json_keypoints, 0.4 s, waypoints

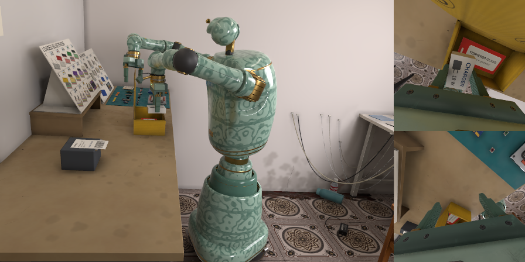R 512 -340 169, 3 26 -97, -79 -59 -18, 90. L 440 17 119, 0 1 -100, 3 -100 -1, 48. Base. Camera 681 1431 528, -28 -90 -33, -96 27 9
{"right": {"points": [508.9, -371.0, 285.2, 555.4, -307.8, 179.1, 468.8, -372.1, 159.5]}, "left": {"points": [440.8, 15.9, 239.4, 441.3, -17.0, 119.1, 439.5, 50.6, 119.7]}, "base": [0.0, 0.0, 0.000]}

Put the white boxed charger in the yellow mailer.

{"right": {"points": [508.7, -370.8, 284.9, 555.1, -307.5, 178.9, 468.6, -371.8, 159.2]}, "left": {"points": [444.8, -49.9, 241.1, 440.6, -81.8, 121.1, 448.8, -18.2, 121.1]}, "base": [-0.2, -0.4, 0.000]}
